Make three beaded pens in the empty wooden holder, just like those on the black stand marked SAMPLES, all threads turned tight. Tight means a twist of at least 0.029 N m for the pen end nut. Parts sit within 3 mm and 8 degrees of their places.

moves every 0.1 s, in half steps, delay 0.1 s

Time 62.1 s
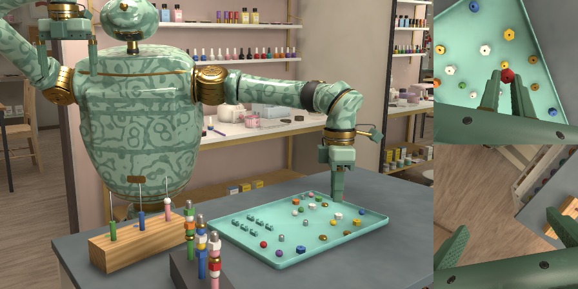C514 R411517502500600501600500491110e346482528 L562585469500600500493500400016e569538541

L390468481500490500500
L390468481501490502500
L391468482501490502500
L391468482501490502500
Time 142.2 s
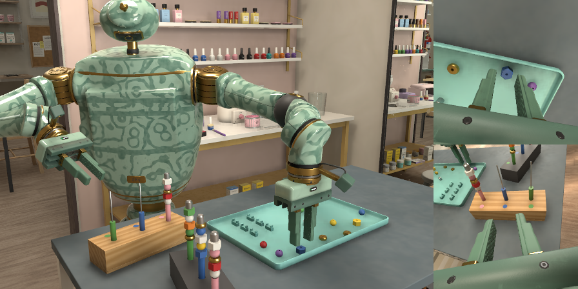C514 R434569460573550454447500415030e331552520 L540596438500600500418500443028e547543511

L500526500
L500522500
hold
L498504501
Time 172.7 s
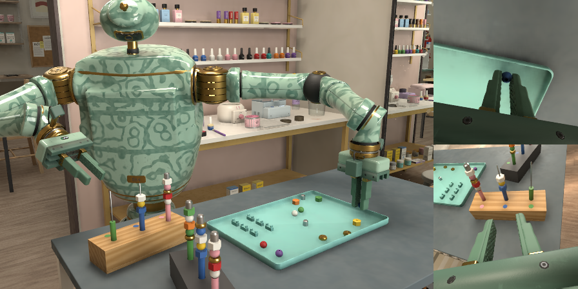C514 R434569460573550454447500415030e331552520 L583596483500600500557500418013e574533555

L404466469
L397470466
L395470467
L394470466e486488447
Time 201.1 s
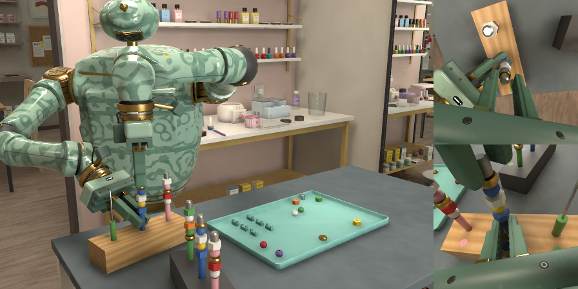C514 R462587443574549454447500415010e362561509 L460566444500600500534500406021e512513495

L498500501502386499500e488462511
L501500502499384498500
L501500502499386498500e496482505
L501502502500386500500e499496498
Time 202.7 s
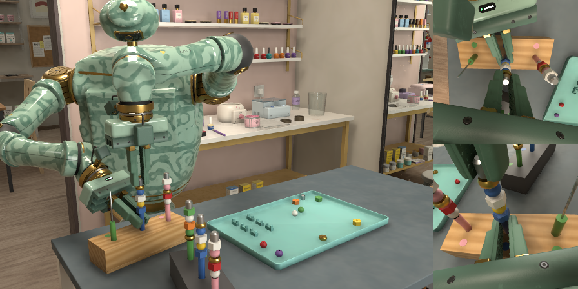C514 R462587443574550454447500415010e362561509 L460566444500600501586500551011e510507497

L500500500498590501500
L500500500498612501500
L500502500501614502500
L500502500501614502500
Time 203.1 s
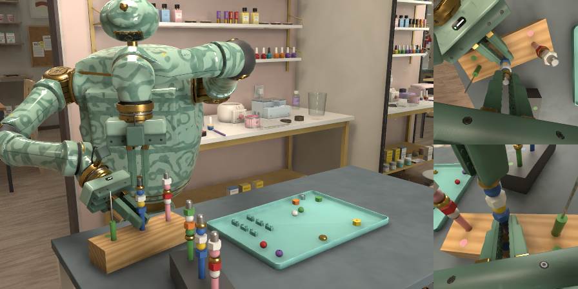C514 R462587443574550454447500415010e362560509 L460566444500600500600500501011e511511496

L500502500498614501500
L500500500498618501500
L500502500498614501500
L500502500499614503500
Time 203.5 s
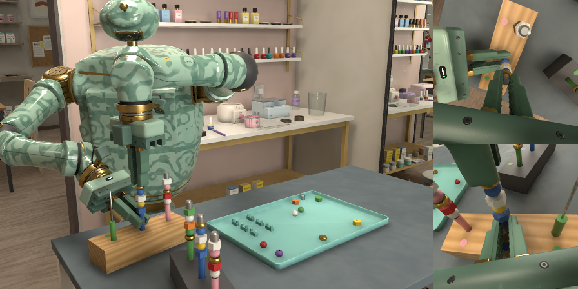C514 R462587443573550454447500415010e362560509 L460566444500600500568500426011e512518494

L501500502500616500500
L500500500500616500500
L500502500498616501500e499516498
L500502500498614501500
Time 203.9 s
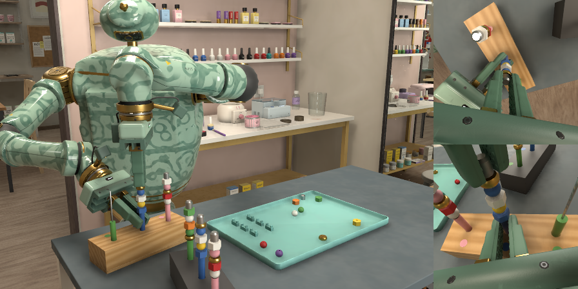C514 R462587443573550454447500415010e362560509 L460566444500600501492501400011e512524493

L501502502500616500500
L500502500500614500500
L500502500500616500500
L500502500498616501500
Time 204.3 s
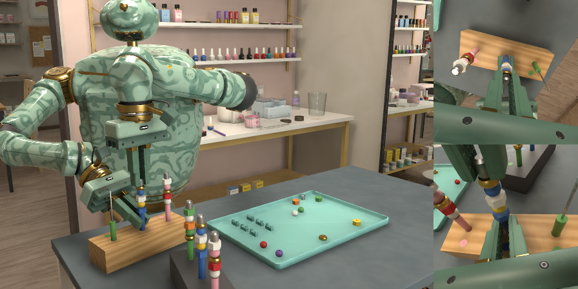C514 R462587443573550454447500415010e362560509 L460566444500600500421500439011e512529493

L501502502498616501500
L503502501500616500500
L500502500500616500500e492508498
L500502500500616500500e496496498
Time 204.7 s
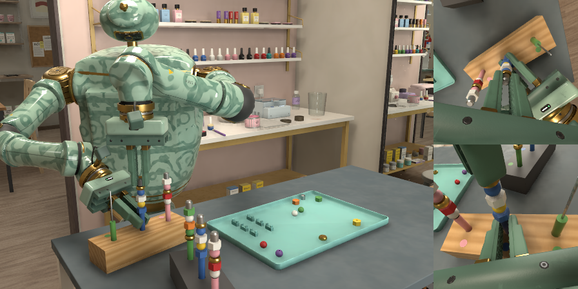C514 R462587443574550454447500415010e362560509 L460566444500600500402500517011e510535493

L500502500500616500500e497492499
L501502502500614500500e497492499
L501502502500616500500
L500502500500616500500
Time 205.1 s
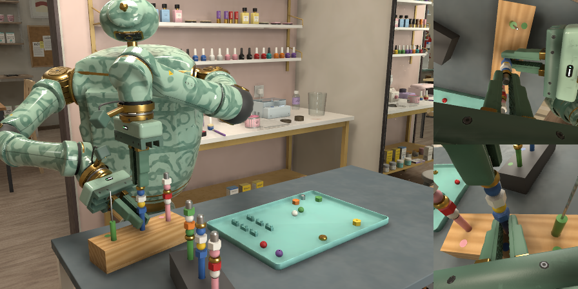C514 R462587443574550454447500415010e362560509 L460566444500600500446500584011e510536493

L500502500500610500510
L500502500500570500500
hold
hold
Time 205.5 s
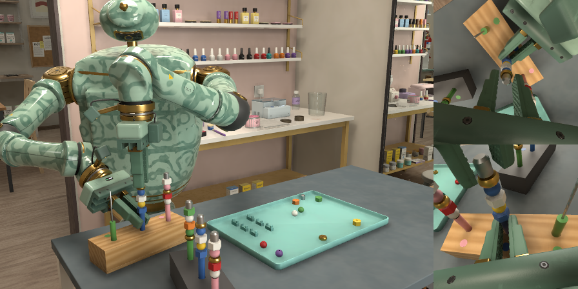C514 R462587443574550454447500415010e362560509 L460566444500600500515500599021e507540493

L500500500500492500500
L500500500500454500500
L499502503499412498500
L499502503499390498500
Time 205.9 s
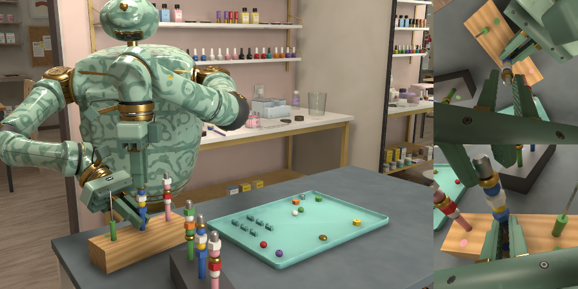C514 R462587443574549454447500415010e362560509 L460566443500600500504500600021e508539493

L499500503500386500500
L501500502500384500500
L498502501500384500500
L498502501500386500500
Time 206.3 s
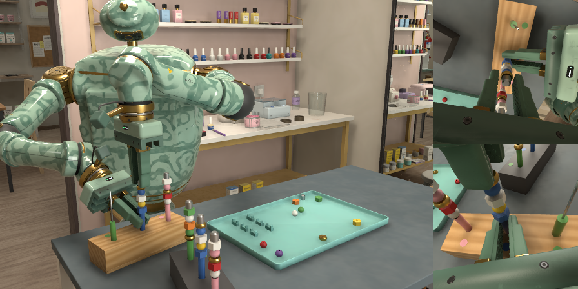C514 R462587443574549454447500415010e362560509 L460566444500600500430500571021e511533493

L501500502499386498500
L501500502499386498500
L499500503500386500500
L498500501500386500500
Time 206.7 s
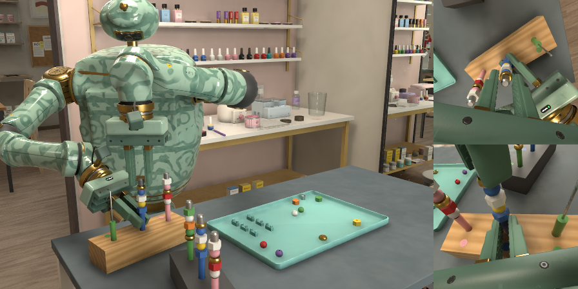C514 R462587443574549454447500415010e362560509 L460566444500600500400500497021e512526493

L498500501499386498500
L498502501499384498500
L499502503500384500500
L501500502500386500500
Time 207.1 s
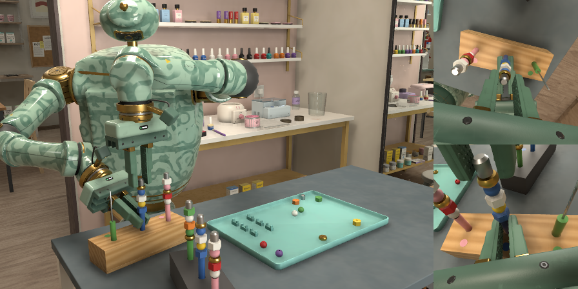C514 R462587443574549454447500415010e362561509 L460566444500600500435500424021e513520494

L501500502502386499500
L498502501502384499500
L497502502500386500500
L499500503499386498500e491458508
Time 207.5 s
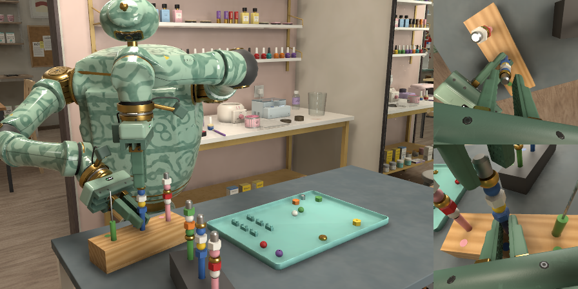C514 R462587443574549454447500415010e362560509 L460566444500600500512500401021e512515495

L499500503501384497500
L499500503502386499500
L500502500500386500500
L501502502499386498500e497482507
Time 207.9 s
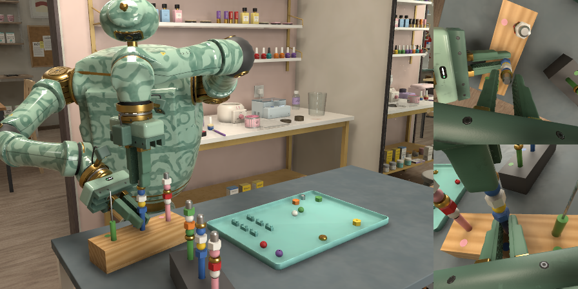C514 R462587443574549454447500415010e362561509 L460566444500600500581500442021e510508496

L499500503499386498500e502494503
L499500503500386500500e503498501
L500502500500392500500e499500498
L500502500502430499500
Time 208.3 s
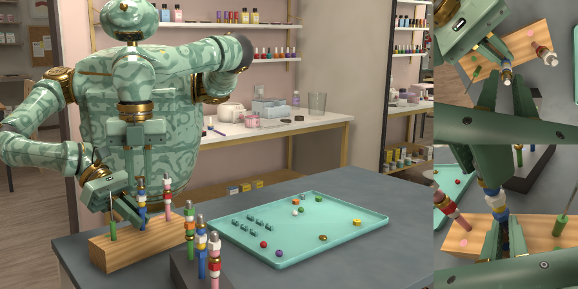C514 R462587443574549454447500415010e362561509 L460566444500600500598500520021e510506497

hold
L499500503500496500500
hold
hold
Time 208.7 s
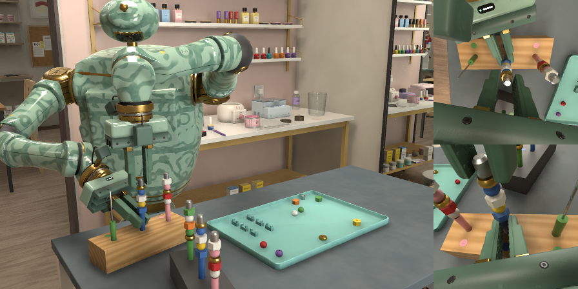C514 R462587443574549454447500415010e362561509 L460566444500600501587500549021e510506497

L500502500500500500479
hold
hold
hold
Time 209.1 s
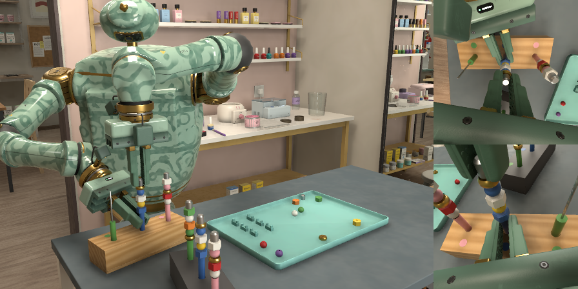C514 R462587443574550454447500415010e361561509 L460566444500600501587500549011e510506497

L499502503498508501500
L501502502498546501500
L500502500498588501500
L500502500500612500500
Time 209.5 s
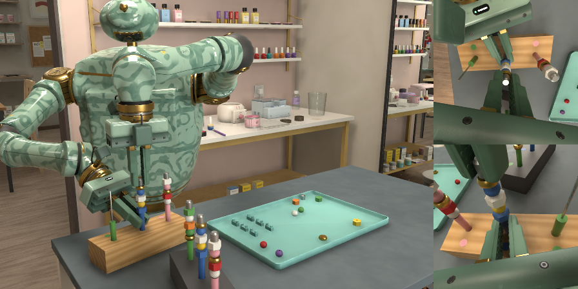C514 R462587443574549454447500415010e361561509 L460566444500600500593500538011e510507496

L500502500501614502500
L500502500501616502500
L500502500499616503500
L500502500498618501500
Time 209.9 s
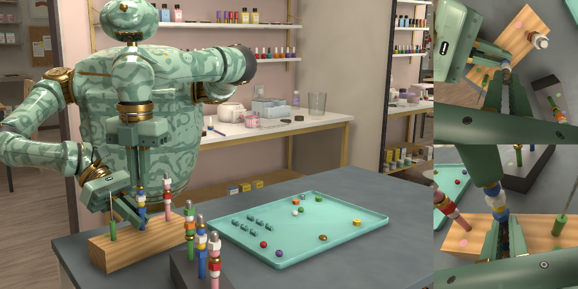C514 R462587443574550454447500415010e362561509 L460566444500600501591500459011e512514495

L500502500498618501500
L500502500500616500500
L500502500501616502500
L500502500501614502500
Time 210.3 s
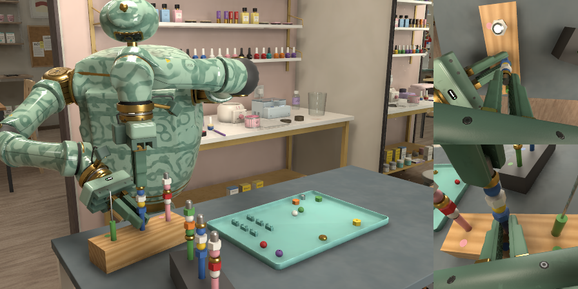C514 R462587443574550454447500415010e362561509 L460566444500600500530500405011e513521494

L500502500498616501500
L500502500498616501500
L500502500498616501500
L500502500500614500500
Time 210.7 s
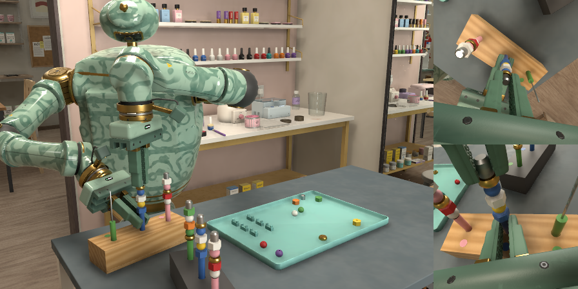C514 R462587443574550454447500415010e362561509 L460566444500600500450500414011e512527493

L500502500500616500500
L500502500500616500500
L501502502498616501500
L501502502498616501500
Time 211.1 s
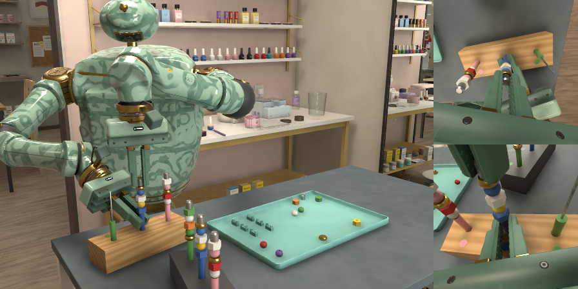C514 R462587443574550454447501415010e362561509 L460566444500600501402500478011e510533492

L501502502500616500500e492502498
L500502500500616500500e497490499
L500502500500616500500e500488500
L500502500500616500500
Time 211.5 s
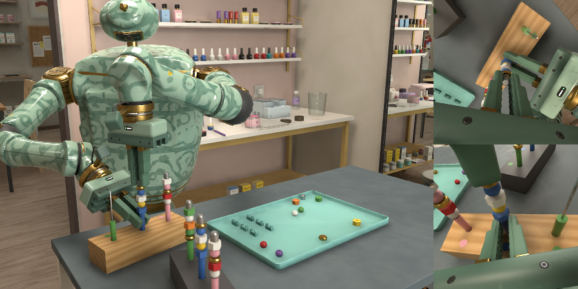C514 R462587443574550454447500415010e362561509 L460566444500600500418500558011e509536492

L500502500500616500500
L500502500500614500500
L503502501498610501510
L502502499500570500500
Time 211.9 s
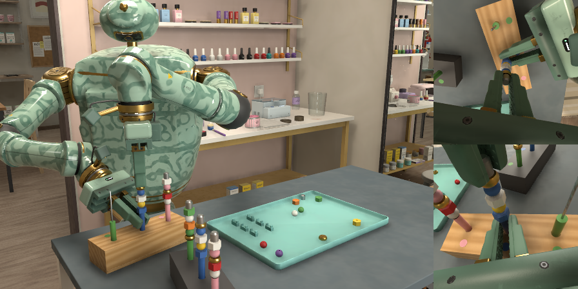C514 R462587443574550454447500415010e362561509 L460566444500600500487500599011e508540492

L500502500500528500500
hold
L499502503500492500500
L501502502500454500500
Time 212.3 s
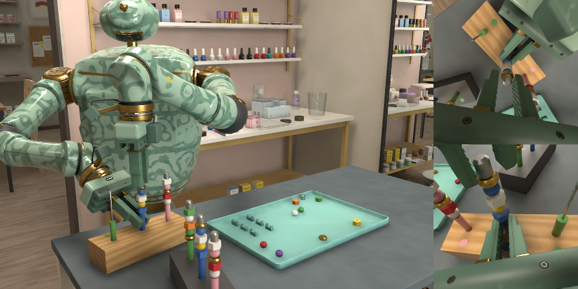C514 R462587443574550454447500415010e362561509 L460566444500600500519500598021e506542492

L501502502500412500500
L501500502499388498500
L499500503499386498500
L498500501500386500500
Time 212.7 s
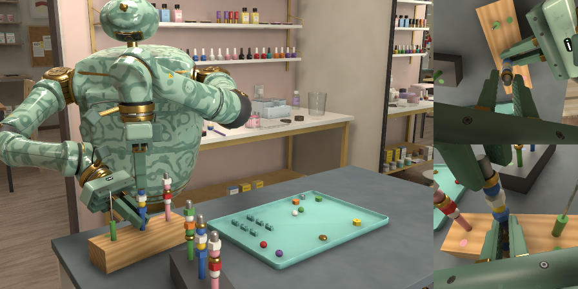C514 R462587443574550454447500415010e362561509 L460567444500600500467500594021e509538492

L498502501500386500500
L500500500500384500500
L501500502500386500500
L501500502500388500500
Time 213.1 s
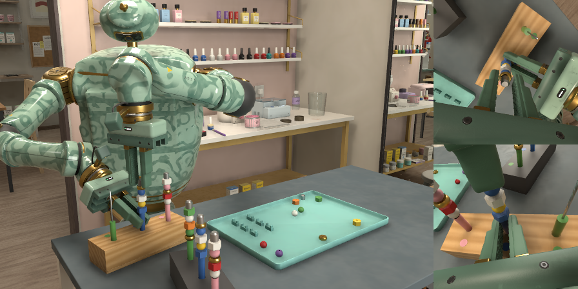C514 R462587443574549454447500415010e362561509 L460567444500600500408500539021e511531493

L499502503499386498500
L499500503499384498500
L499500503500384500500
L498500501500386500500
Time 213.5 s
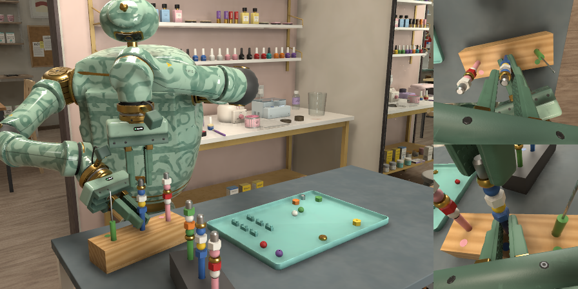C514 R462587443574550454447500415010e362561509 L460567444500600500409500459021e513525493

L498502501502386499500
L498502501502386499500
L499500503499384498500
L501500502499384498500
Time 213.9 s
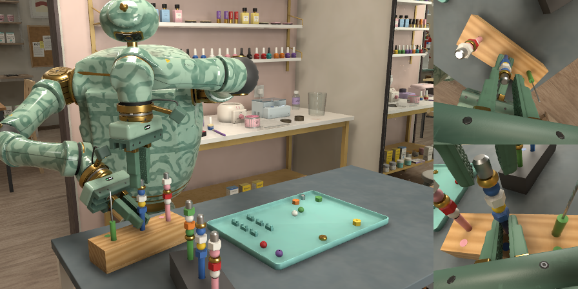C514 R462587443574550454447500415010e362561509 L460567444500600501467501405021e513519494

L499500503500386500500
L499502503502386499500
L499502503502386499500
L498500501499386498500
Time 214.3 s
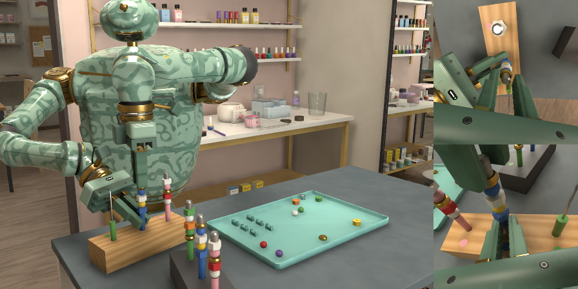C514 R462587443574550454447500415010e362561509 L460567444500600500549500413021e512513495

L498500501499386498500
L501502502502384499500
L501502502502386499500e492480506
L500500500499384498500e499488506
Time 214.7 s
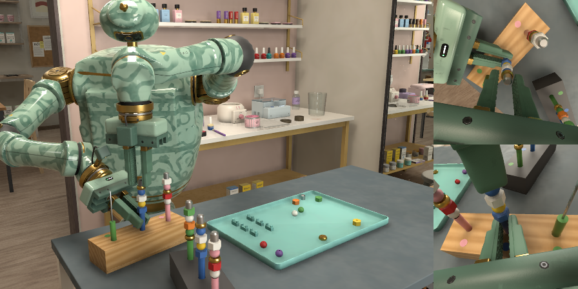C514 R462587443574550454447500415010e362561509 L460567444500600500597500476021e510507496

L498502501499394498500e501498502
L501502502500432500500
L501502502500472500500
hold
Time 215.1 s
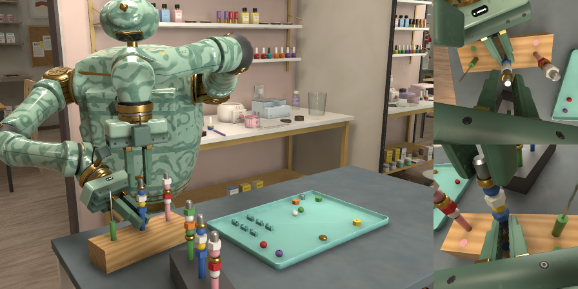C514 R462587443574550454447500415010e362561509 L460567444500600500590500544021e510507497

hold
L498500501500502500479
hold
hold
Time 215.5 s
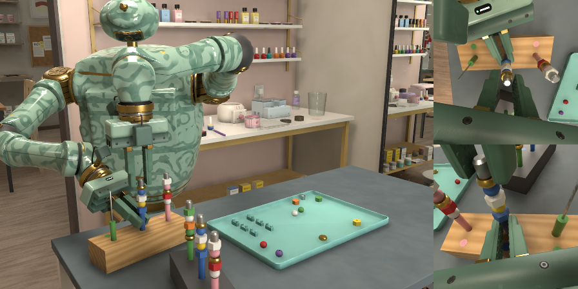C514 R462587443574550454447500415010e362561509 L460566444500600500589500546013e510507497

hold
L501502502500508500500
L501502502500546500500
L501502502499588503500
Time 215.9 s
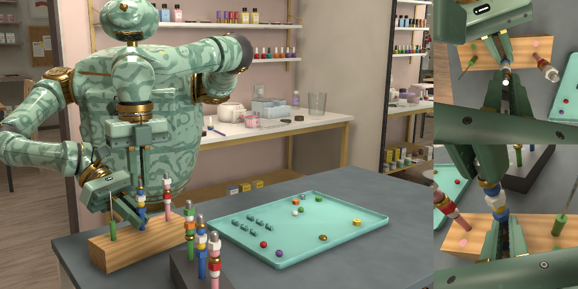C514 R462587443574550454447500415010e362561509 L460566444500600500590500544011e510507497

L500502500499610503500
L500502500501614502500
L500502500500616500500
L500502500498616501500
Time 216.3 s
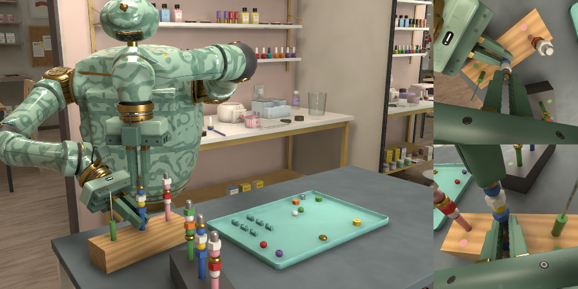C514 R462587443573550454447500415010e362561509 L460566444500600500597500475011e512513495

L502502499499616503500
L502502499501616502500
L502502499500614500500
L500502500498614501500
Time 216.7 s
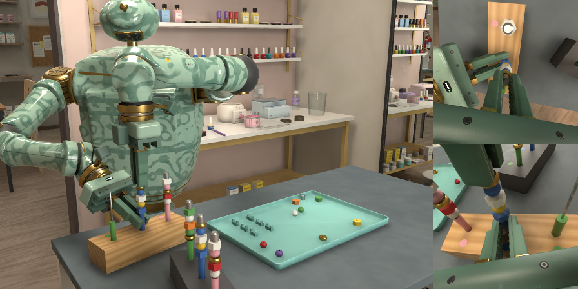C514 R462587443573550454447500415010e362560509 L460566444499600501546501411011e513520494

L500502500498614501500
L500502500500616500500
L500502500500616500500
L500502500498616501500
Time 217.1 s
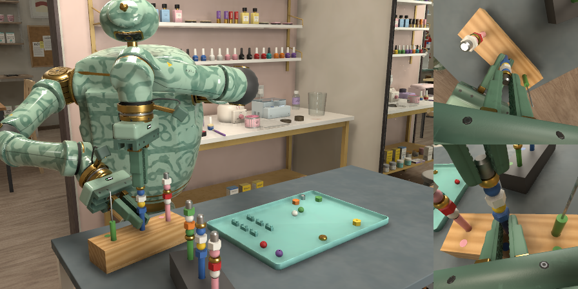C514 R462587443573550454447500415010e362560509 L460566444500600501466500406011e512526493

L500502500498616501500
L500502500500618500500
L500502500500616500500
L500502500498614501500
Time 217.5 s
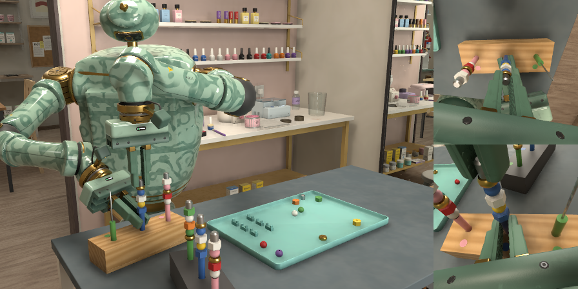C514 R462587443573550454447500415010e362560509 L460566444500600501407500463011e511532493

L500502500498614501500e493512500
L500502500500614500500e494500499
L501502502500616500500e497496499
L501502502500616500500e500494500
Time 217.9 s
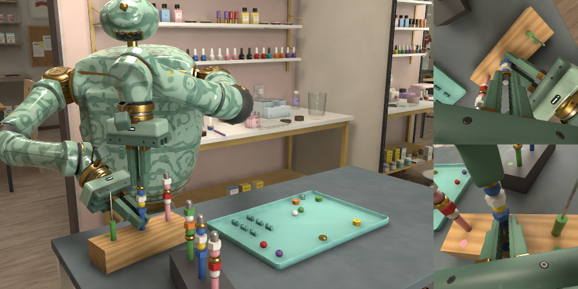C514 R462587443573550454447500415010e362560509 L460566444499600501409499542011e509536492

L501502502500616500500e501492502
L500502500500616500500
L500502500500616500500
L500502500498608501510
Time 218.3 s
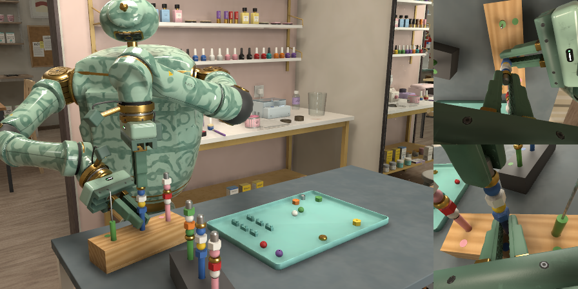C514 R462587443573550454447500415010e362560509 L460567444500600501471499596011e509537492

L500502500498570501500
L498502501500520500500
L499502503501460497500
L499502503499414498500
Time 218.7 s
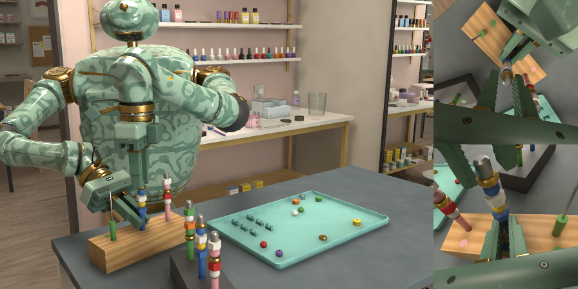C514 R462587443574550454447500415010e362561509 L460567444500600500521500598021e507541493

L501500502500394500500
L498500501500388500500
L499500503500390500500
L499502503500390500500
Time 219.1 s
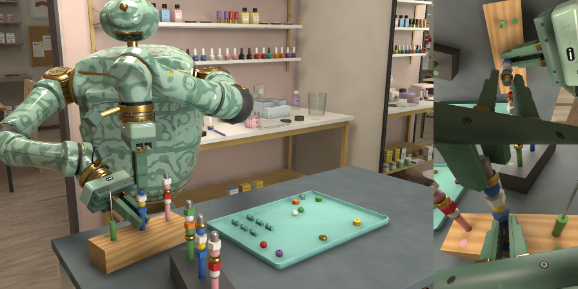C514 R462587443574550454447500415010e362561509 L460567444500600500454500589021e510535492

L501500502500390500500
L500500500499390498500
L498500501499390498500
L499502503500388500500
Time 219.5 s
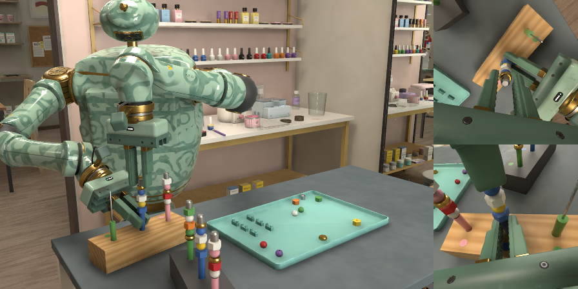C514 R462587443574550454447500415010e362561509 L460567444500600500405500530021e512529493

L499502503500390500500
L501500502500390500500
L498500501499390498500
L499500503502392499500
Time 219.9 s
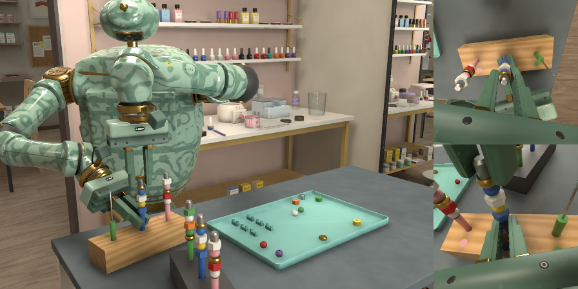C514 R462587443574550454447500415010e362561509 L460567444500600500412500452021e513523494

L499502503502390499500
L501502502500388500500
L498500501499390498500
L498500501499390498500
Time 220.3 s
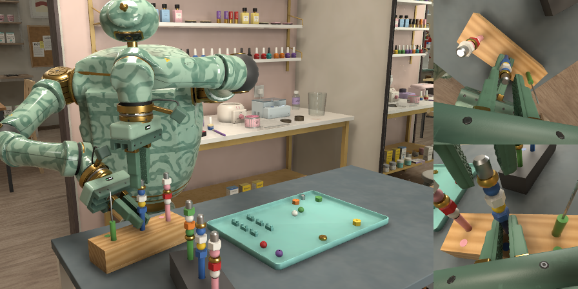C514 R462587443574550454447500415010e362561509 L460567444500600500472500404021e513517494

L498500501502392499500
L499502503502390499500
L499500503500388500500
L499502503499390498500e488462508
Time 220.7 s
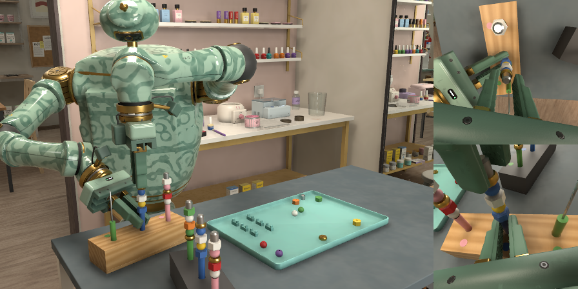C514 R462587443574550454447500415010e362561509 L460567444500600500549500413021e511512495

L501500502501390497500
L500500500502390499500e493480507
L500500500500390500500e502496503
L501502502500390500500e504498502
